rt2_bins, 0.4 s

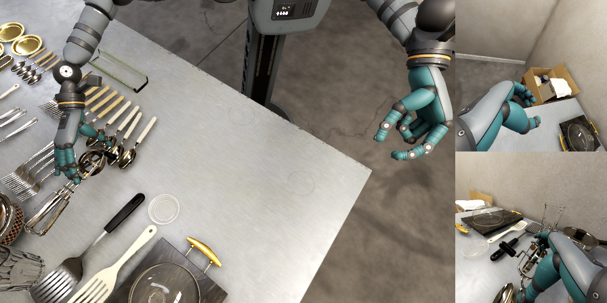R 425 -574 866, 44 33 -84, 84 -49 24, 96, tips 7 -17 120, 23 120 117, 2 107 125, -13 103 122, -34 117 92. L 594 23 1108, 42 -74 -53, -73 -62 29, 28, tips 15 -25 125, 24 -68 125, 6 -68 125, -10 -40 66, -22 -40 59. Camera 780 -293 1525, -45 8 -89, 15 99 2

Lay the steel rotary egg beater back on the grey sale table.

0 137 121 145 131 128 126 0 128 128 128 128 128 128 128 128 128 128 128 128 128 128 128 128 128 128 128 128 128 180 128 128 128 128 128 128 128 128 128 128 128 128 128 128 128
